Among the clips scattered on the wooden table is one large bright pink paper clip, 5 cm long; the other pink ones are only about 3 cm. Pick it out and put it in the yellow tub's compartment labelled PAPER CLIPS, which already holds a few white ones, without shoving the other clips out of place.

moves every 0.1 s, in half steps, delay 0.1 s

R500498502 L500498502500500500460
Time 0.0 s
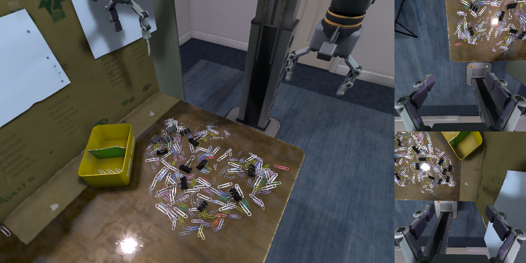C549 R448568406500600500416500554106e491537471 L567582356500600500416500554106e610548421

L498498500500510498460
L493500497499526496460
L488502492499546494460
L482504489498566492460
L481504487500580490460
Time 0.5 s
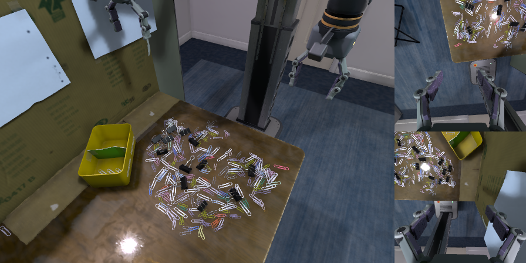C549 R448568406500600500416500554106e490537471 L566582355502600500426502568071e608548421

L479504486500586488460
L481504487502588487460
L481504487504588487466
L481504487504588487500
L481504485505588485500
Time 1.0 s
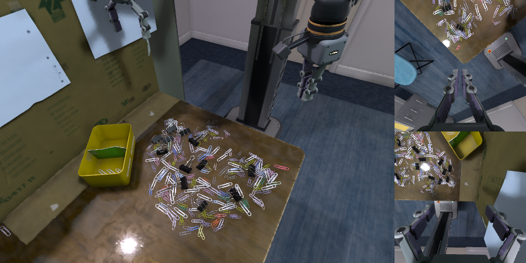C549 R448568406500600500416500554106e490537471 L562584351510599498479504598000e599547420

L481506487506580487500
L484504489506566489500
L489502494505544493500
L493498497501524496500
L498498500
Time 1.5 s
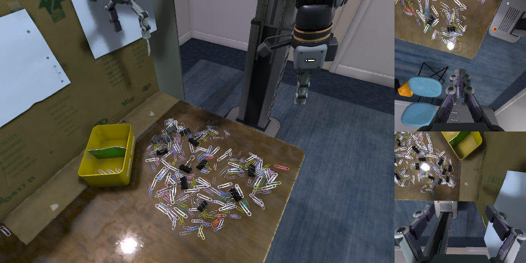C549 R448568406500600500416500554106e490537471 L558585349516599495528500596000e592545419

hold
hold
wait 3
L503496504
hold
hold
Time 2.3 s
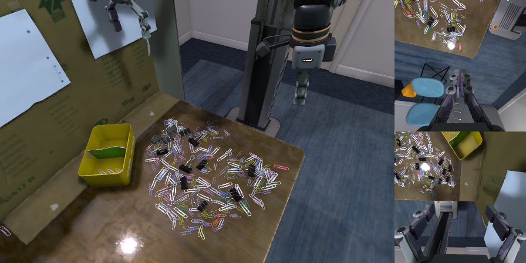C549 R448568406500600500416500554106e490537471 L558585349517598495530500595000e591545419

L503498504
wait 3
R503500504 L502500502
R503508504e500508498 L502508502e499506494
R503518504e500518498 L502518502e499518494
R500532502e497532496 L500532502e497532495
R500542502e497542496 L500542502e497544496
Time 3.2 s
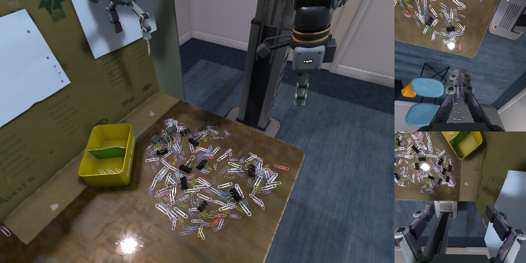C549 R448569407500600500416500554106e491539471 L558586349517598495530500595000e592547419

R500554502e497550496 L500554502e497550496
R500564502e500554500 L500564502e500554498
R502564502e500554500 L500564502e500554498
R502558502e500552498 L500558502e499552496
R502552502e500552498 L500552502e499552496
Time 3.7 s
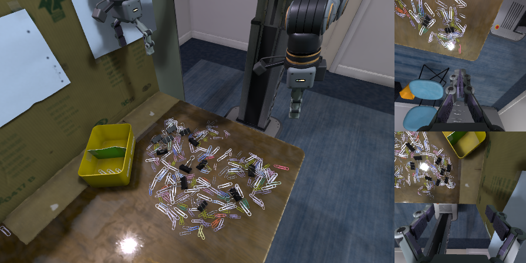C549 R448581406500600500416500554106e491549471 L558598349517598495530500595000e592557420

R500552502e497552496 L502552502e499552496
R500552502e497552496 L502552502e499552496
R500550502e497552496 L502550502e499552496
R500552502e499552496 L500552502e499552496
R502550502e499552496 L500550502e497552496
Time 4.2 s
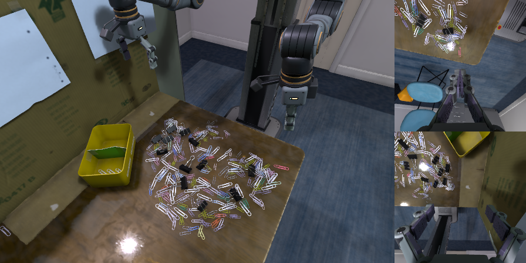C549 R448591406500600500416500554106e491560471 L558608349517598495530500595000e592568420

R502552502e500552498 L500552502e497552496
R502550502e499552496 L500550502e499552496
R500552502e497552496 L500552502e499552496
R500552502e497552496 L500552502e499552496
R500552502e498552498 L500552502e499552496
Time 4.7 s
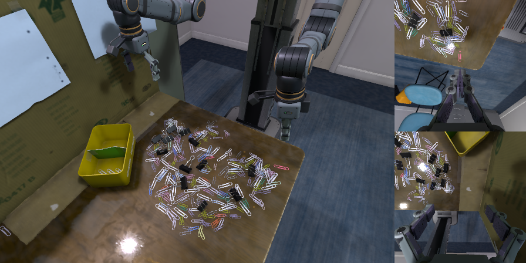C549 R448604406500600500416500554106e491572471 L558621349517598495530500595000e592580420

R500552502e500552498 L502552502e499552496
R500552502e500552498 L502554502e499552496
R502552502e500552498 L502554502e499552496
R502552502e500552498 L500552502e499552496
R502552502e500552498 L500552502e499552496
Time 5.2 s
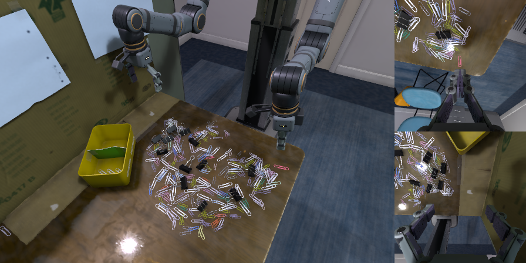C549 R448615406500600500416500554106e491583471 L558632349517598495530500595000e592591420

R500552502e498552498 L500550502e499552496
R500548502e497552496 L500546502e499552496
R500540502e497550495 L500538502e497552495
R500526502e497536495 L500528502e497538495
R502514502
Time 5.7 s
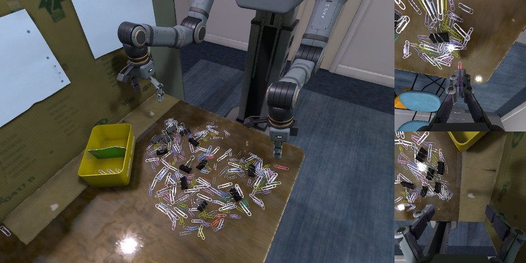C549 R448626406500600500416500554106e491594471 L558643349517598495530500595000e592602419

hold
hold
hold
hold
R500500502 L514508497
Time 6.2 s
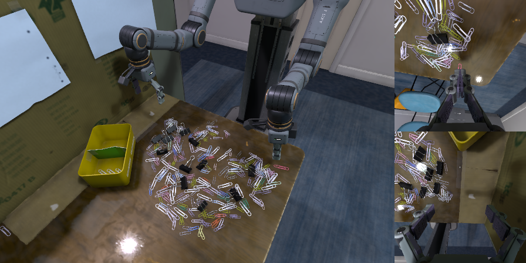C549 R448627406500600500416500554106e491597471 L558645349517598495530500595000e591605419

L527518493
L538528488
L542534486500500502500
L534538487
L525538493
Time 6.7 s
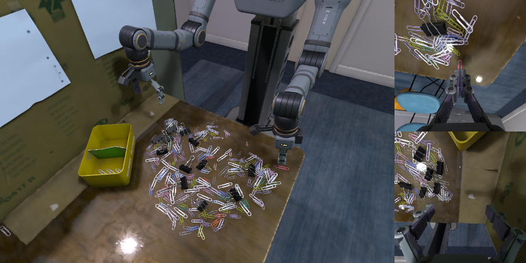C549 R448628406500600500416500554106e490597471 L564649347516598495530500595000e596606418

L512532498
L506524499
L502518502
L502514502500502500500
L506510499500504500500
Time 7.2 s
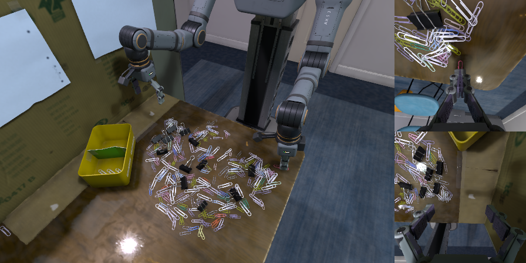C549 R448628406500600500416500554106e490597471 L566655346516599495530500595000e599606418

L511508496500510500500
L523508491500518500500
L532508486500526498500
L540508484500530498500
L541508482500532498500
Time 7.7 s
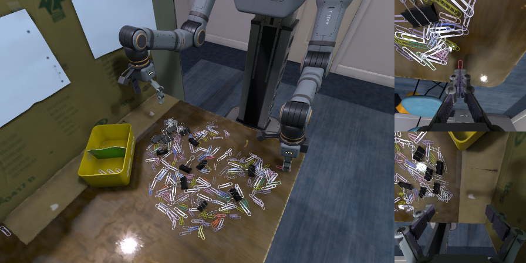C549 R448628407500600500416500554106e490597471 L569655344515599493540500592000e601606418

L543510481500532498500
L541508482502532500500
L536508487502528500500
L530508488500522500500
L521508494500514498500
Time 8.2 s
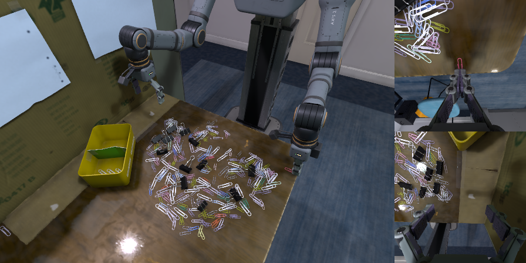C549 R448628407500600500416500554106e490597471 L576655340513599490559500581000e608606416

hold
hold
hold
hold
L508508500
L510506498
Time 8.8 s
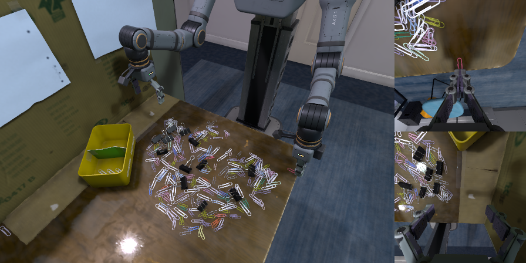C549 R448628407500600500416500554106e490597471 L577656339513599489562500578000e610606416

L510500498
L508492500
L508486500500494500500
L508482500500488500516
L508484498500484500500
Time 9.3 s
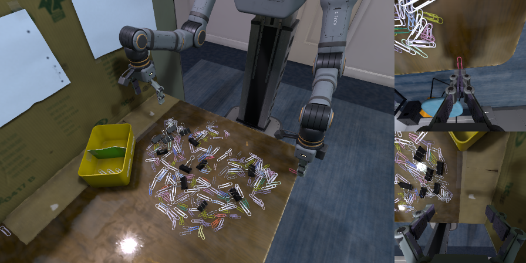C549 R448628406500600500416500554106e490597471 L579655339513599490561500579000e611606416

L508490498500484500500
L506500499
L504508501
L502514502
L500516502
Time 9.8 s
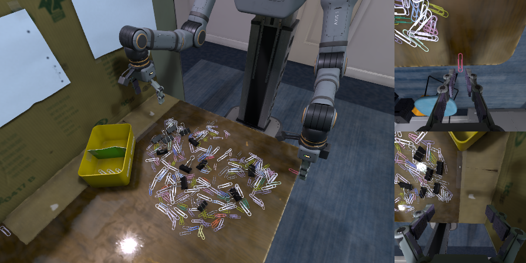C549 R448628406500600500416500554106e490597471 L580654338514599491555500584022e611605415

L500514502
L500512502
L500508502
hold
hold
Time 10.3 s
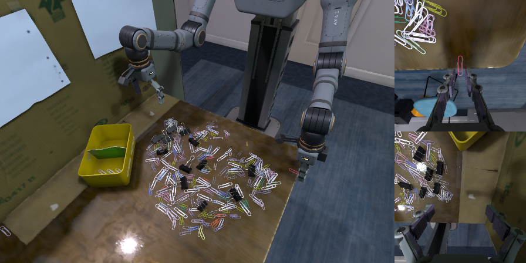C549 R448628406500600500416500554106e490597471 L580657338514599491555500584022e611605415

hold
L500498502500500500485
hold
hold
hold
hold
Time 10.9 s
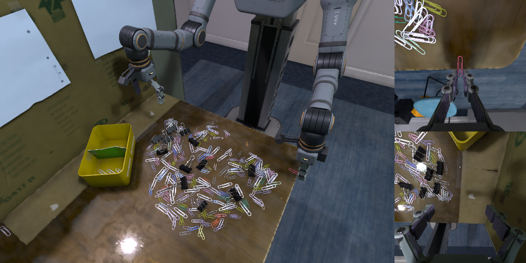C549 R448628406500600500416500554106e490597471 L580657338514599491555500584010e611605415

hold
L500496502
L500486502
L499476504
L486468513
L470470522
